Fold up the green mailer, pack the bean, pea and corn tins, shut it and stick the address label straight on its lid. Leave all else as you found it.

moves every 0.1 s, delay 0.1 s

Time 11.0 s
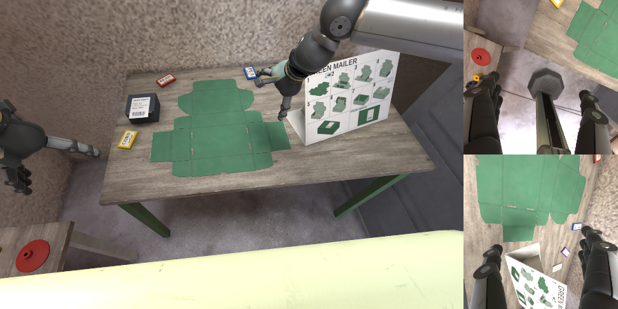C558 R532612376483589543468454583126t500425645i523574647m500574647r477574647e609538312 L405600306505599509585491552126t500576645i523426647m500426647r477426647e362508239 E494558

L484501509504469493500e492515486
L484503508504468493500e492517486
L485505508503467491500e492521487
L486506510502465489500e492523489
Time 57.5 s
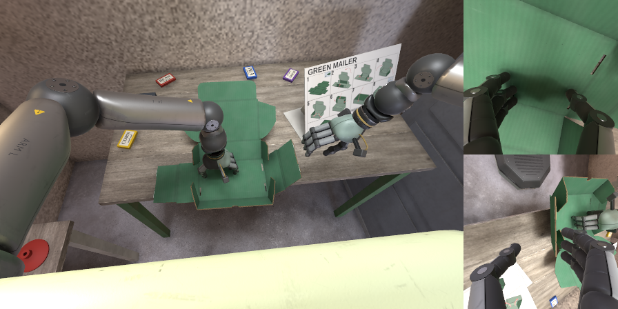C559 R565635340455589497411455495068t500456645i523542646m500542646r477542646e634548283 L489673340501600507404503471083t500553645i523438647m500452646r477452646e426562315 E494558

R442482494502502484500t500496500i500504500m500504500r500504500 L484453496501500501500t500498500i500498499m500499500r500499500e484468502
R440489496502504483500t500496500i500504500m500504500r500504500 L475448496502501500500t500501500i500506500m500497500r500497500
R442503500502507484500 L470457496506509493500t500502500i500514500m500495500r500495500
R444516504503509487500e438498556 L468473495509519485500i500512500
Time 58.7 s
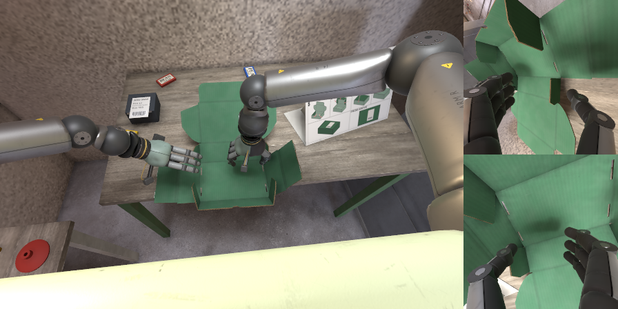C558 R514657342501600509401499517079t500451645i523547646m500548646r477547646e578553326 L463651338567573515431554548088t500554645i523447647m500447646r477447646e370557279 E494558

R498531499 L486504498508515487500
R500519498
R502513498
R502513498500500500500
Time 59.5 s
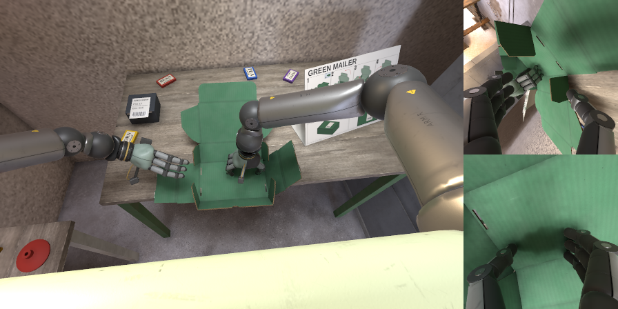C558 R512675343499600509401498517079t500451644i523545645m500548646r477547646e575566326 L457653337583556505456559568089t500554645i523447647m500447646r477447646e369562278 E494558

R504514498i500505503
R504514498t500501501i500506503
hold
Ri500507503
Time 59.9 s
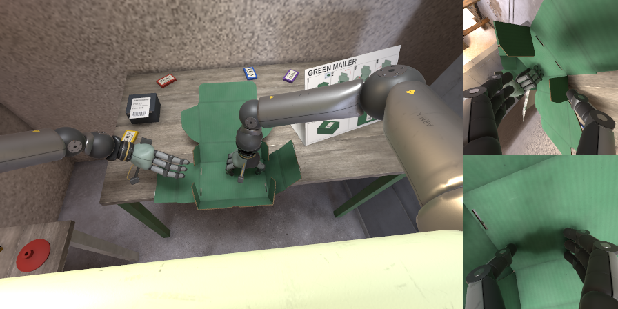C558 R512675344499600508401497517080t500450644i523544645m500548646r477547646e575566326 L457653338583556505456559568089t500554645i523447647m500447646r477447646e370562279 E494558

Rt500502501i500508503 Lt500504500i500497500m500497500r500497500
Ri500509504 Lt500516498i500485499m500484499r500484499
Ri500510504 Lt500533491i500469493m500469493r500469493
Rt500502501 Lt500541483i500458484m500457484r500457484
Ri500511503 Lt500536481i500467485
Ri500512502 Li500479488m500479488r500479488
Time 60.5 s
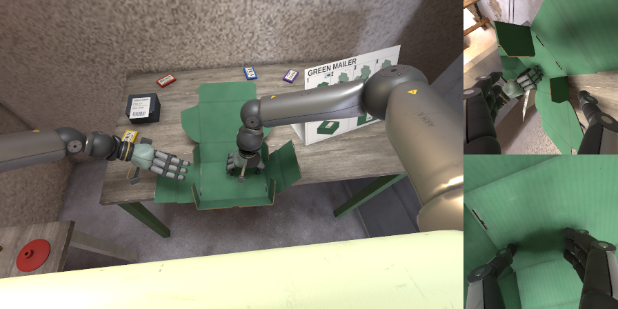C558 R512675344498600508401497516079t500451645i523544646m500548646r477547646e575566326 L457653338583556505456559568126t500579640i523420642m500420642r477420642e369562279 E494558

Lt500513491i500489493m500490493r500490493
Rt500501501i500513502 Li500495496
hold
Ri500514501 L507506507503503499500
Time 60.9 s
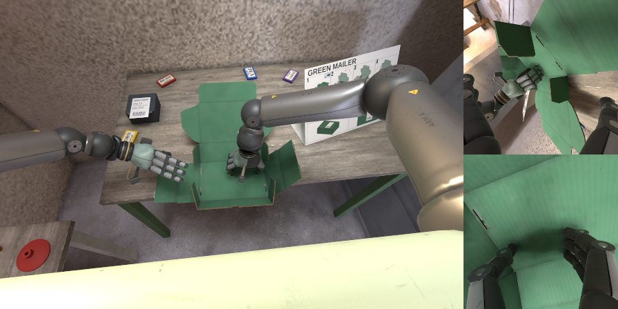C558 R512675344498600507401496516079t500451645i523545647m500548646r477547646e576566326 L456653338583556505456559568126t500601627i523398629m500399629r477399629e369562279 E494558

L518517518507508499500t500500499
Ri500515500 L527524525509511499500
L530525526510512498500
Ri500516500 L529520520508509499500
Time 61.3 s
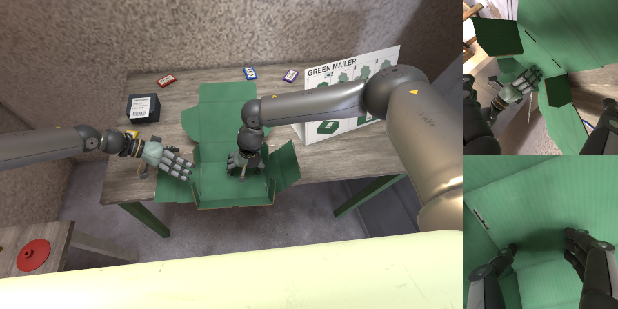C558 R512675344498600507401497516078t500452645i523545647m500548646r477547646e575566326 L465661346584554500467552579126t500602625i523399630m500398629r477398629e382570291 E494558

L527509510504504500500
Rt500499500 L525501503502502500500
Ri500516500 L523499500501502499500
Ri500517500 L513499496500506496500
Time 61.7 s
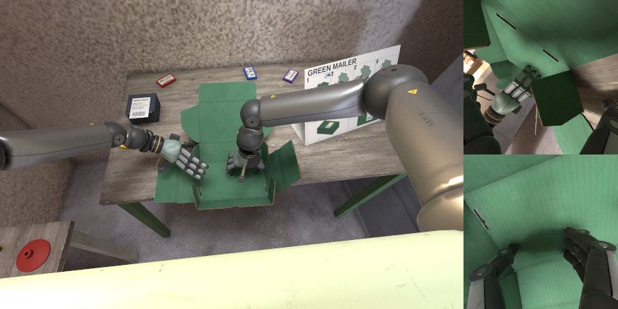C558 R512675343498600507401497516078t500452645i523546647m500548646r477547646e575566326 L475664349585553497474547584126t500602625i523399630m500398629r477398629e388573296 E494558

L497497491501512493500
Rt500498500i500517500 L486496488502515491500
Ri500517500 L484495486502516490500
Rt500497500 L485498484504517492500
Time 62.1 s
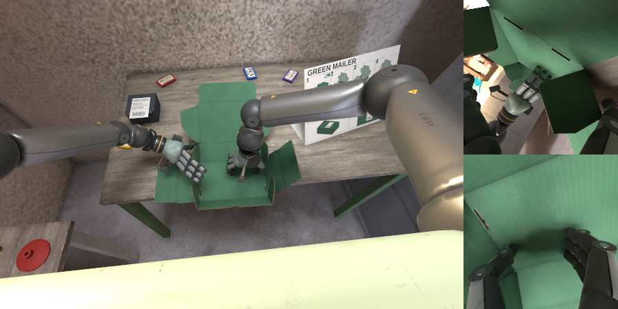C558 R512675343498600507401497516078t500452645i523546646m500548646r477547646e575566326 L475663345588543482495547588126t500602625i523399630m500398629r477398629e393575298 E494558

Ri500518500 L485501482511518496500
L488506482518517502500
Rt500497501 L491511482524515506500
Rt500496501i500519500 L495515485528509509500e484478496
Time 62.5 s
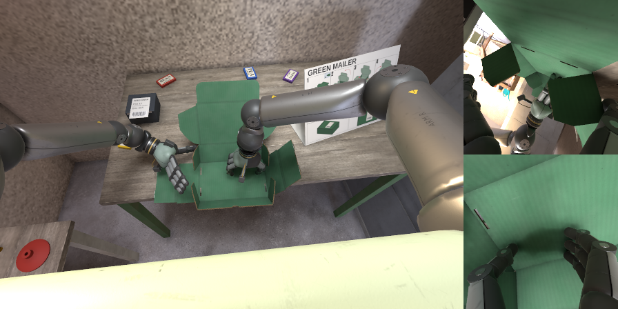C558 R512675343498600507401497516078t500452645i523546646m500548646r477547646e576566326 L469664336583546469520528594126t500602625i523399630m500398629r477398629e394568301 E494558

L499519487530504512500e475488485
L503520490528499512500e474499479
Ri500520499 L507518494524492511500e476510476
L511513496517487508500e480516475
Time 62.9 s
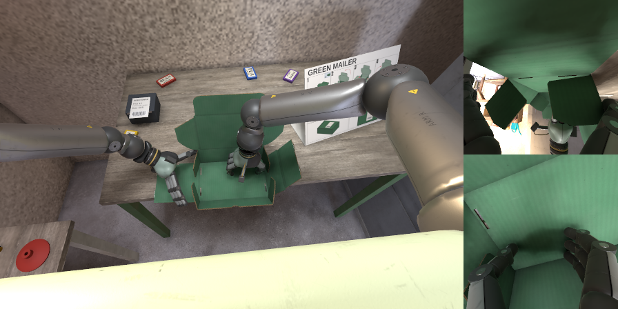C558 R512675344498600507401497516078t500452645i523546646m500548646r477547646e575566326 L469673332573568492521489597126t500602625i523399630m500398629r477398629e382566293 E494558

Rt500495500i500521499 L514506497508485503500e488514482
L512499499499488496500t500499501i500501500e495510490
L508493501491494490500t500496504i500502502m500502502r500502502e499508495
Ri500522499 L504490502488499488500t500491507i500505504m500505504r500505504e502505500
